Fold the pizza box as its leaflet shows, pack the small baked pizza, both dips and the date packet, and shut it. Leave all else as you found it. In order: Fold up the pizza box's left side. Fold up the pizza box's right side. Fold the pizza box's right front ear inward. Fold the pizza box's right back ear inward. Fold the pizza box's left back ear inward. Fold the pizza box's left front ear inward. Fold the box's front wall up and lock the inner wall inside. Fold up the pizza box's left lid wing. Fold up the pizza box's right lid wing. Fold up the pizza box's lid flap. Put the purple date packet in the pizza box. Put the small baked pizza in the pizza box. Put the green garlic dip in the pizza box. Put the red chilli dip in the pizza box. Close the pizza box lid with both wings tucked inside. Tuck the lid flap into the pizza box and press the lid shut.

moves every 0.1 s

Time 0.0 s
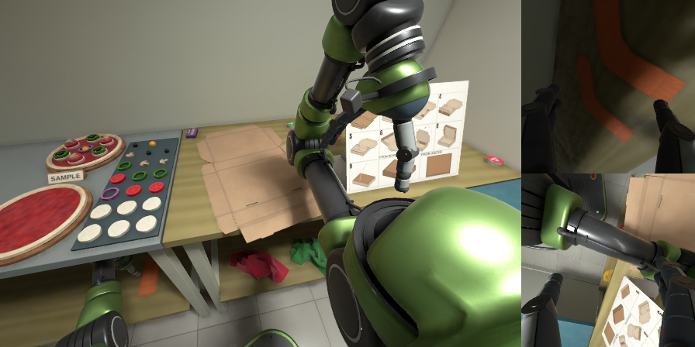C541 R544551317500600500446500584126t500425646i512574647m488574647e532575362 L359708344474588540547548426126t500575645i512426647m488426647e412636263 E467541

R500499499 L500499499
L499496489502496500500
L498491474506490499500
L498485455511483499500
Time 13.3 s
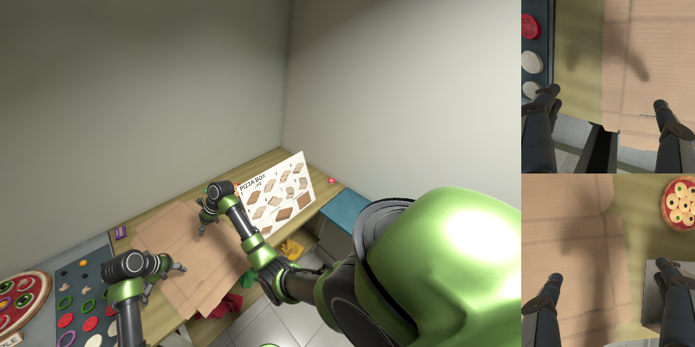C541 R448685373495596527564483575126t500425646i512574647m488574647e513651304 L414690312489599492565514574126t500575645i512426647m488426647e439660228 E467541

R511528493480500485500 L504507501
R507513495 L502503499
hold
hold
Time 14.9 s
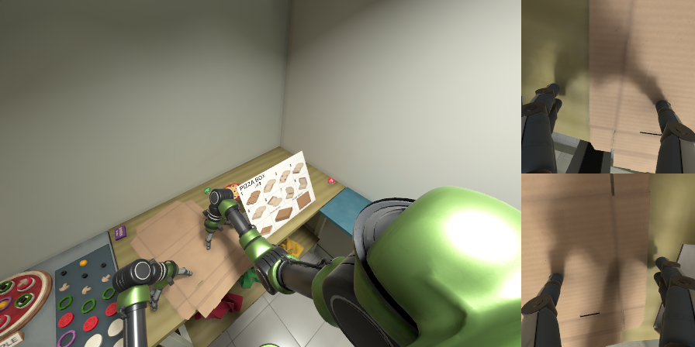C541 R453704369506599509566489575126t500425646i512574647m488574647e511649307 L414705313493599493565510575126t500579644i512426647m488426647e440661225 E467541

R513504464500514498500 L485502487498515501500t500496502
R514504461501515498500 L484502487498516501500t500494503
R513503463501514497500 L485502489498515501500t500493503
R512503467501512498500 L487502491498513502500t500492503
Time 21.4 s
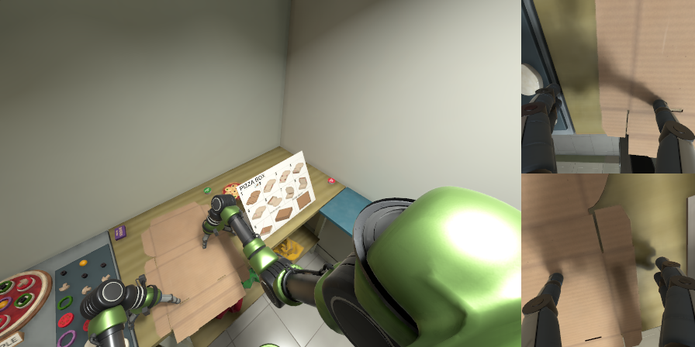C541 R452704366508600505589491545126t500426646i512573647m488573647e515653302 L406704295491600496588510546126t500573646i512426647m488426647e441662218 E467541

R502479498t500512500i500488500m500488500 L499479498t500488500i500512500m500512500
R504475489500501500500i500489500m500489500 L498475500502497501500t500492499i500511500m500511500
R507480473499504507500t500508498i500490499m500490499 L496479501507491497500t500492498i500511499m500511499
R512489457498506512500t500509499i500489499m500489499 L493488502512485494500t500491499i500511500m500511500
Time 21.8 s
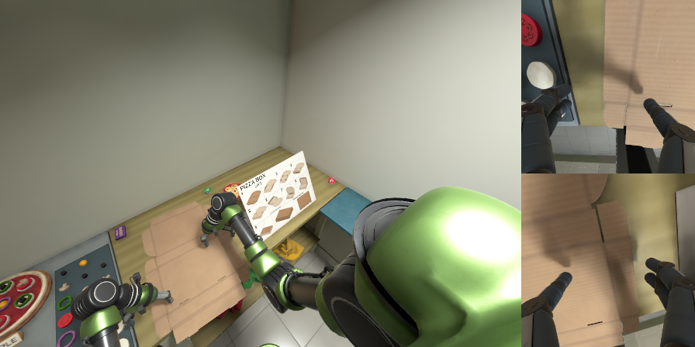C541 R454697360505600504590493543101t500440646i512558647m488558647e517654298 L405697295492600499586507551100t500559646i512442647m488442647e441662217 E467541

R514494449498508516500t500510500i500489500m500489500 L492493502514482492500t500490500i500511500m500511500
R514496447498508517500t500512500i500488500m500488500 L491495503515481492500t500488500i500512500m500512500
R514497447497508517500t500512500i500487500m500487500 L490496504515481492500t500488500i500512500m500512500
R513497448497508517500t500511500i500488500m500488500 L490496504516481492500t500489500i500512500m500512500
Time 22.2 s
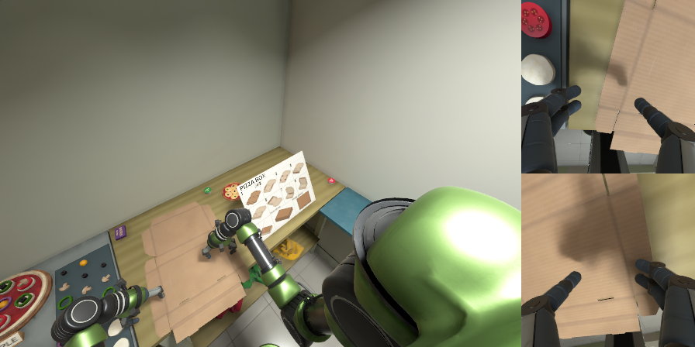C541 R458696343486599502593512534072t500454646i512544646m488544646e530661282 L402696297500599516572489569072t500545646i512456647m488456647e443662213 E467541

R513497448497508517500t500512500i500488500m500488500 L490497504516481492500t500489500i500512500m500512500
R513497447497508517500t500512500i500489500m500489500 L491497503516481492500i500507500m500507500
R514497447497508517500t500504500i500497500m500497500 L491496503516481492500t500493499i500505499m500505499
R514497447497509517500t500511498i500491499m500491499 L492496503516481492500t500497500i500503500m500503500
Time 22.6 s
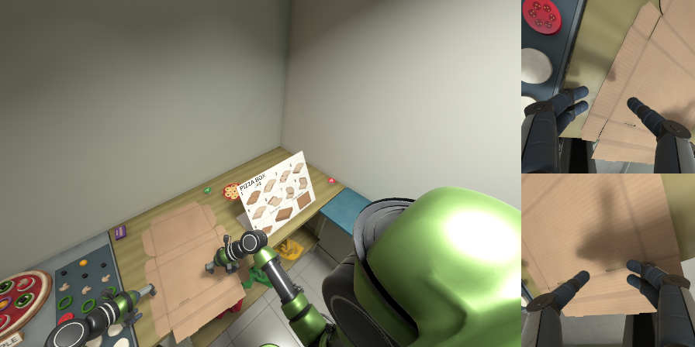C541 R461695325467594502591532525052t500465646i512534647m488534647e544662262 L398694299504594534553469579053t500535645i512465646m488465646e448662208 E467541

R513498447497509517500t500503500i500498500m500498500 L491496503516481492500t500494499i500505500m500505500
R513498447497508517500t500512498i500491499m500491499 L491497503515481492500t500485496i500512498m500512498
R513498447498508517500t500498500i500500501m500500501 L491497504515481492500t500497500i500502500m500502500
R513497447498508517500i500501500m500501500 L492497504515481492500t500502501
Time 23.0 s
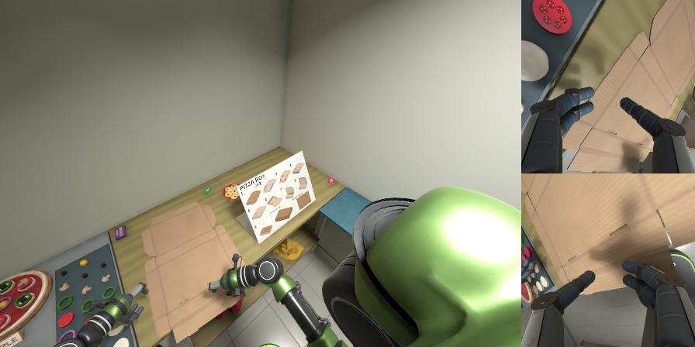C541 R465694307449586503585550515040t500472645i512529646m488529646e560656242 L395693301504586552531450581038t500527644i512472646m488472646e453662204 E467541

R513497447497509517500t500495501 L492498503516481492500
R513503455497507514500 L493502502513484494500
R512513469i500501500m500501500 L496510501
R508524483 L499513501t500501500
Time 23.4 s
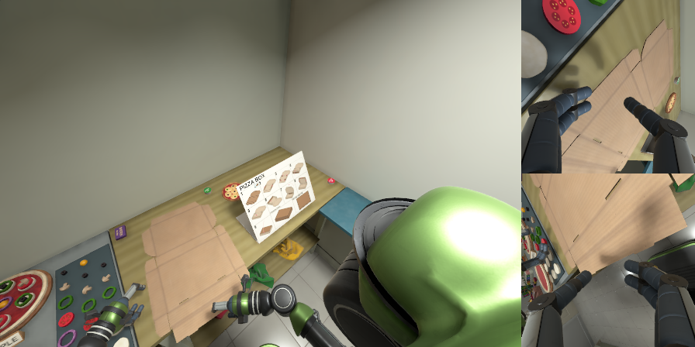C541 R468696294437578505578562507045t500468645i512531646m488531646e575647232 L393694303500578563514438577046t500531645i512469646m488469646e457661201 E467541

R504534493500501501500 L500511501501499500500
R500535500
R495529508
R491518514
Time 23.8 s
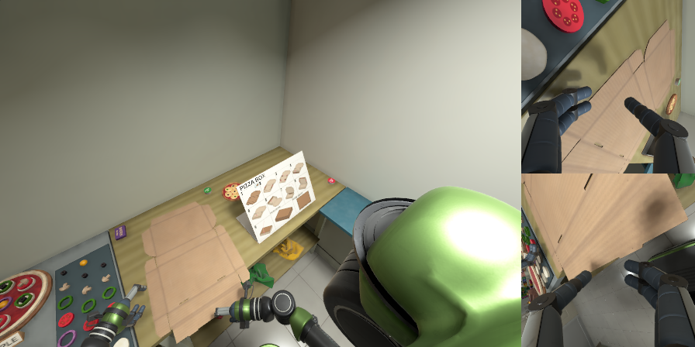C541 R468707294437577506577563507046t500468645i512531646m488531646e575647232 L393696303499578563514438577046t500532645i512469646m488469646e458661200 E467541

R487508520
R488498518 L501504500
R492489511 L501512501
R497479505 L502515501
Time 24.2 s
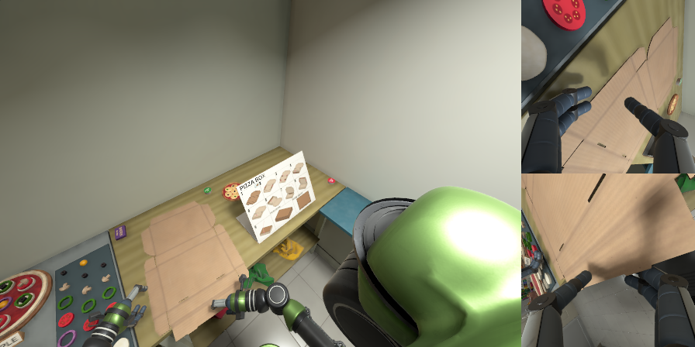C541 R465706299437577505577563507046t500468645i512531646m488531646e570651236 L393699303500578563514438577046t500532645i512469646m488469646e458661200 E467541

R499470501 L501510500
R500467501
R499470501
R499478501 L503500501
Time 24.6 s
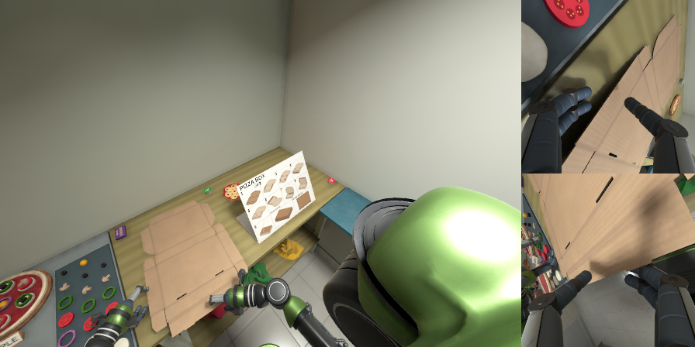C541 R464695300437577506578563507046t500468645i512531646m488531646e570650235 L393700303499578563514437577046t500532645i512469646m488469646e458661200 E467541

R499487501 L508500505
R500494500 L513501508
L516500510
R501507499 L514500509
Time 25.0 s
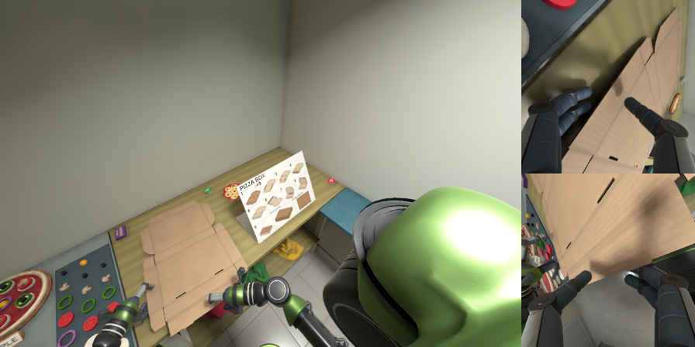C541 R464693300437577506578563507046t500468645i512531646m488531646e571650235 L397701306499578563514438577046t500532645i512469646m488469646e458661199 E467541

R502521498i500499500
R503531495
R506532491
R510522485 Lm500501500
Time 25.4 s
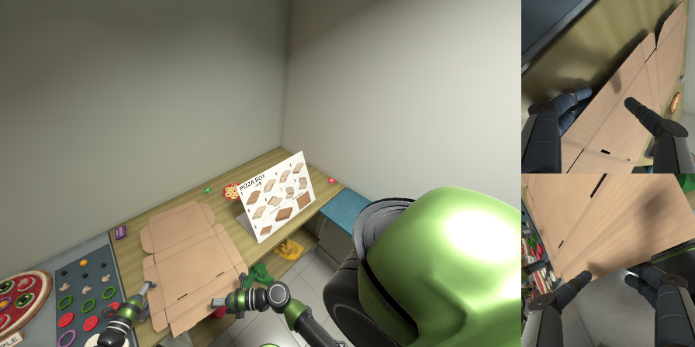C541 R465703298437577505577563507045t500468645i512531646m488531646e571650235 L399701307499578563514438577046t500532645i512469646m488468646e458661198 E467541

R515507478
R514486479
R507464489
R493459507499500498500
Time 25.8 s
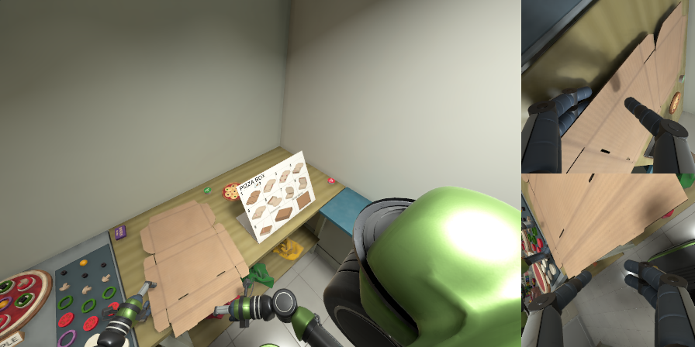C541 R469697293437577506578563507045t500468645i512531646m488531646e576646232 L399701307499577563514437577046t500532645i512469646m488469646e458661198 E467541

R476471524498500495500
R463486536497500492500
R457495542497500490500
R455498544497501490500
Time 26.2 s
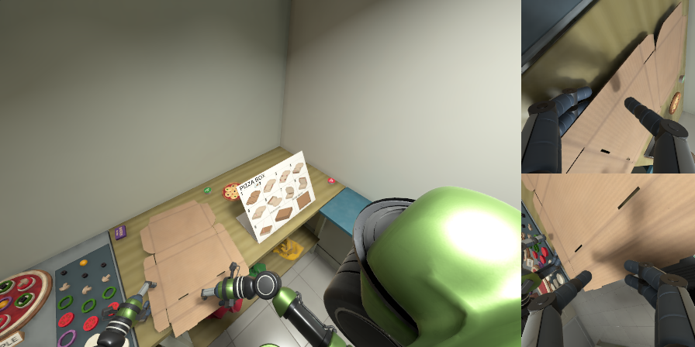C541 R457692304444583503583555505045t500468645i512531646m488531646e568654242 L399701307499578563514438577046t500532645i512469646m488469646e458661198 E467541

R456499544497501490500
R456498543497501490500
R456498543497501490500
R463506536497501491500 Lm500501501
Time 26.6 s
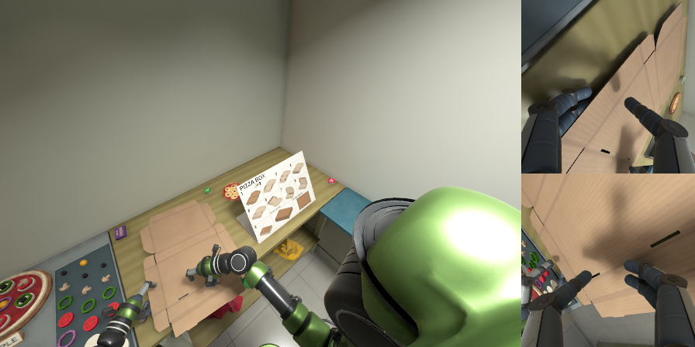C541 R442692319455589500589545502045t500468645i512531646m488531646e549661260 L399701307499578563514438577046t500532645i512469646m488469646e458661198 E467541

R476521524
R489533512
R498536503
R501528500
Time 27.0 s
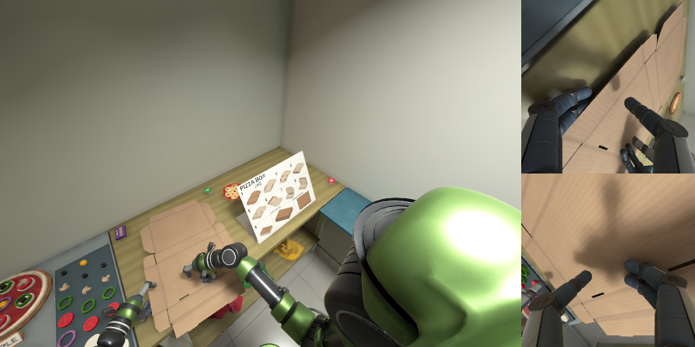C541 R438702324458591499591542501044t500468645i512529646m488529646e542662267 L399701306500578563514438577047t500532645i512469646m488468648e458661198 E467541

R502517499i500501500 Lm500501499
hold
Ri500506502m500506502 Lm500503498
Ri500508503m500508503 Lm500504498
Ri500509504m500509504
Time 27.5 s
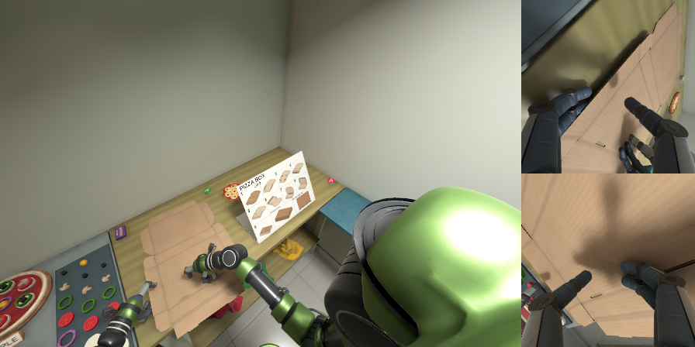C541 R438704324458591499591542501040t500468645i512525644m488526644e541662267 L399701307499577564514437577047t500532645i512469646m488467647e458661198 E467541

Ri500511504m500510504 L500497500m500505498
Ri500512504m500511504 L499493505
Ri500513503m500512504 L498487510m500506498
Ri500513503 L502482513m500508498
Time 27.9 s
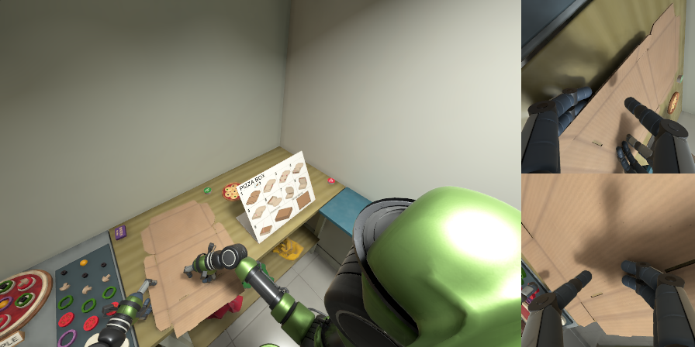C541 R437703325458591500591542501041t500468645i512526646m488526646e541662268 L398699309499577563514437577049t500532645i512469646m488464647e457661199 E467541

Ri500514503m500513503 L507480512
Ri500515503m500514503 L514482512m500512498
Ri500516503m500515503 L518486512m500514498
Ri500517503m500516503 L521492513500501499500m500516498
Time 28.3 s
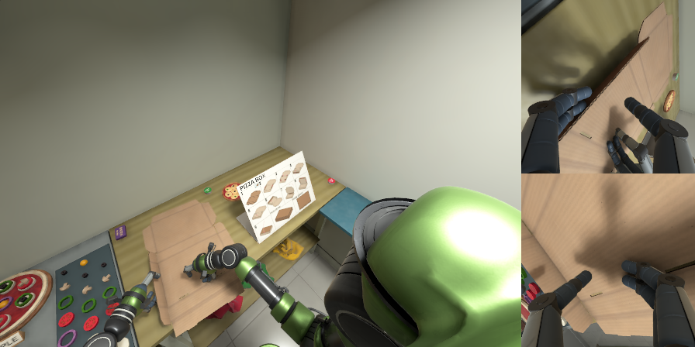C541 R437703325458591500591542501042t500468645i512527646m488527646e541662268 L403694313499577563514437577050t500532645i512469646m488462647e456661198 E467541

Ri500517503m500517503 L522497514m500518497
Ri500518503m500517503 L520502513m500519497
Rm500518503 L518505512m500520497
Ri500518502 L513506508m500517497
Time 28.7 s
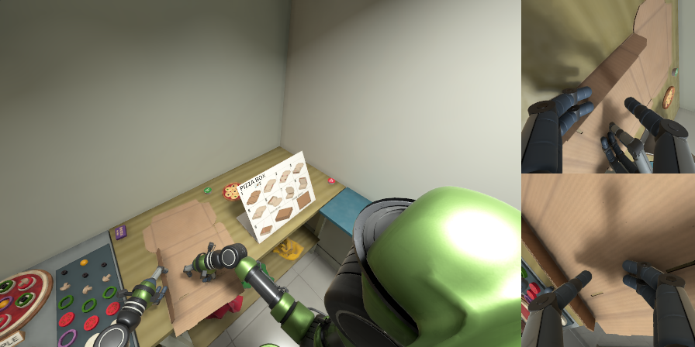C541 R437703325458591500591542502043t500468645i512528646m488528646e541662268 L409694317500577563515437577043t500532645i512469646m488475645e455661198 E467541

Ri500519502m500519502
L502498499m500504499
R502510497i500520502m500520502 L498491493m500498501
R498503500 L501480482m500493502
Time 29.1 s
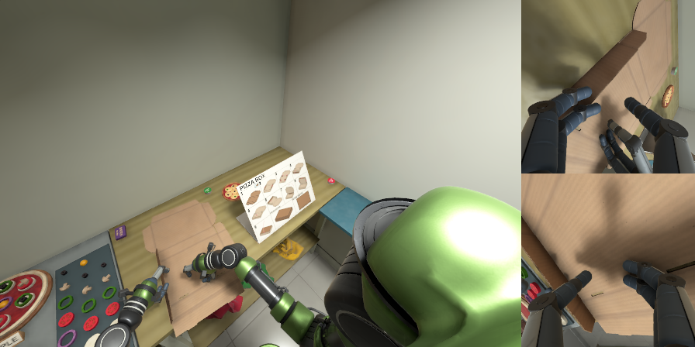C541 R437703325458591500591542501044t500468645i512529646m488529646e541662268 L409692316500577563514437577039t500532645i512469646m488483643e455661197 E467541

R495494503i500521502m500521502 L509473471m500491503
R496481504 L528475465500504500500m500490503
R501472505500501501500 L545483463500509500500i500501500m500492502
R517474516502504504500i500502500m500502500 L552494467500511500500m500494501
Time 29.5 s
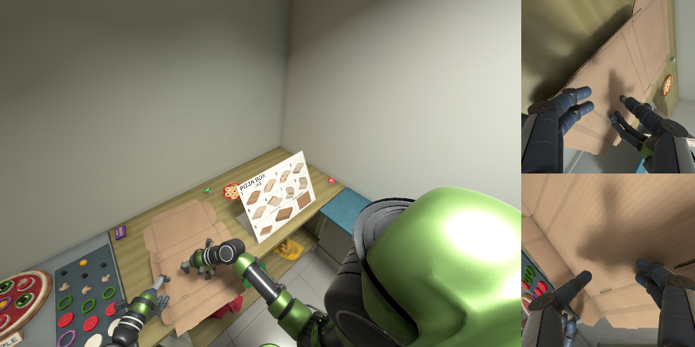C541 R436696326458591499591542501063t500468645i512548649m488548649e540662269 L419685305504577563519437576045t500532645i512469646m488472647e462658187 E467541

R535483529504508507500i500487499m500488499 L549502470500511500500
R547492540505510509500i500484498m500484498 L545507473500510500500
R551496545505512510500i500487498 L542509475500509500500
R552498546505512510500m500493499 L542510476500509500500
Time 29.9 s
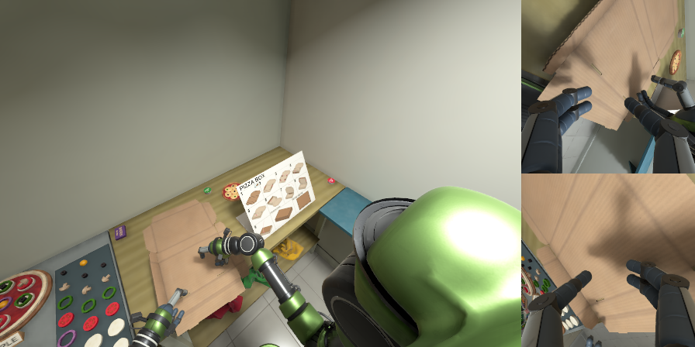C541 R451693340449586509585552493048t500468645i512533647m488533647e543662264 L435687296511578562527438573046t500532645i512469646m488470647e467653175 E467541

R552499546505512509500 L542511476500509500500
R552499546506512509500 L542511475500509500500
R550500543505512509500 L540512476500509499500
R539506533504509506500 L533519480
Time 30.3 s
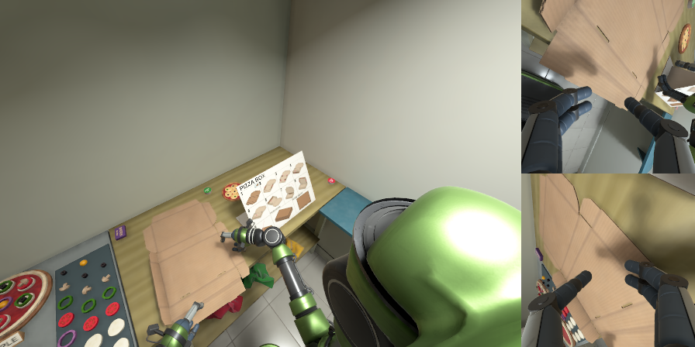C541 R468693356442578521577562485046t500468645i512531646m488531647e543662260 L449691288517578561535437570046t500532645i512469646m488470647e466648164 E467541

R526512521 L524529486
R512511510 L514537492500501500500
R505507503 L505540497
L498534504
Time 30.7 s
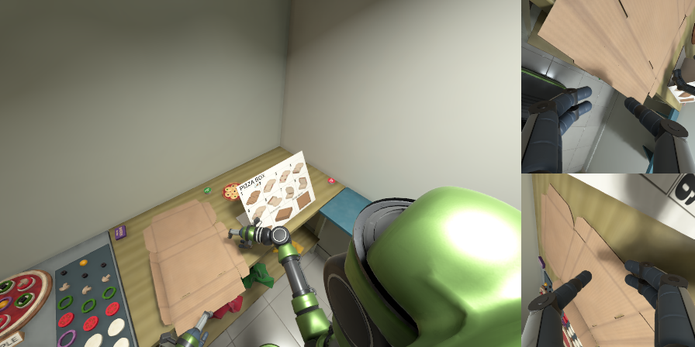C541 R473696359441577524576563483046t500468645i512531646m488531647e542662260 L453703285519578560536437569046t500532645i512469646m488470647e462647160 E467541

L493524511
L488513517
R500501500 L486504520
R499508499 L490493515
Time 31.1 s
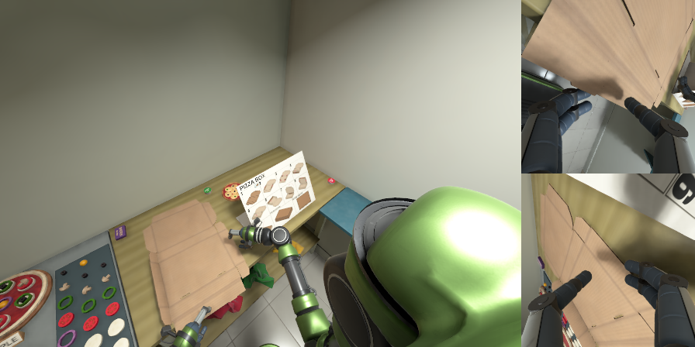C541 R473697359442578524576563483046t500468645i512531646m488531647e542662260 L449708291518577560536437569046t500532645i512469646m488470647e462651167 E467541

R498514499 L495483508
R499513498 L499474502
L500468500
R500502499 L499468500
